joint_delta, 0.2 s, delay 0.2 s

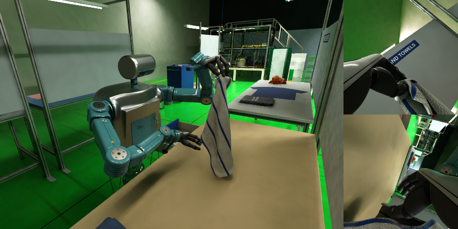R joints 77 26 -91 123 13 -41 -13, 454 90 930, 83 33 -46, -37 93 0, 41, tips 15 19 125, 21 75 125, 4 75 126. L joints 91 29 -28 115 44 -82 33, 558 116 1311, 67 -31 -67, -61 28 -74, 0, tips 15 -39 124, 22 -53 127, 5 -54 124. Torso joints 250. Base. Camera 876 -701 1435, -57 75 -34, 80 59 -3

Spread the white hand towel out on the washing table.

R459491503428422590477499t500500500i500500500m500500500 L500500500500500501500500t505463480i496529485m500510495 B500500500
